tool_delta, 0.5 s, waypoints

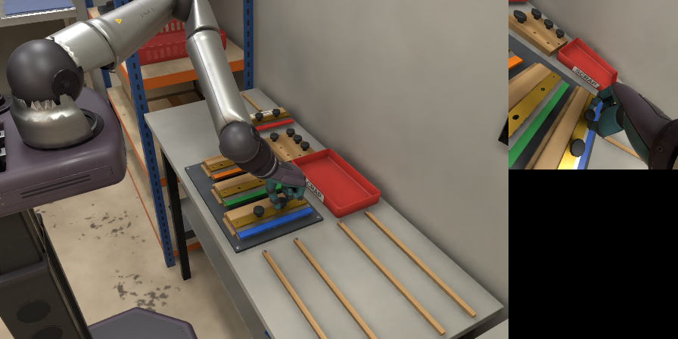R 67 647 723, 0 100 0, 89 0 46, 9, tips 8 30 125, 21 62 126, 6 45 69, -10 42 61, -22 40 56. Base. Camera 1552, 0 61 79, 100 0 0

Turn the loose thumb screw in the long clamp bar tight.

R500500500500500500508t507494500i495506500m500500499r500500499l500500500 B500500500
